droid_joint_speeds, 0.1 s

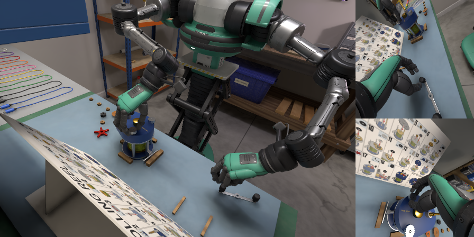R joints 85 7 -93 77 43 -86 94, 565 48 153, 3 -1 -100, 94 -34 3, 21, tips 13 27 125, 24 64 125, 5 63 125, -10 41 57, -22 42 52. L joints 65 69 -77 78 122 -58 -77, 487 350 82, 0 -3 -100, -35 94 -3, 31, tips 15 -24 124, 24 -70 126, 6 -70 125, -10 -40 66, -22 -39 59. Torso joints 293. Base. Camera 857 358 525, -70 -38 -60, -56 82 12

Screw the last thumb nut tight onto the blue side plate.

[0.02, 0.66, 0.00, 0.40, 0.39, 1.44, -1.96, 0.73, 0.001, -0.010, 0.000, 0.000, 0.000, 0.000, 0.000, 0.000, 0.000, 0.000, 0.000, 0.000, 0.000, 0.000, 0.000, -0.01, -0.01, 0.00, -0.01, 0.00, 0.00, -0.01, 0.68, 0.000, 0.000, 0.000, 0.000, 0.000, 0.000, 0.000, 0.000, 0.000, 0.000, 0.000, 0.000, 0.000, 0.000, 0.000, 0.003, 0.000, 0.000, 0.00]
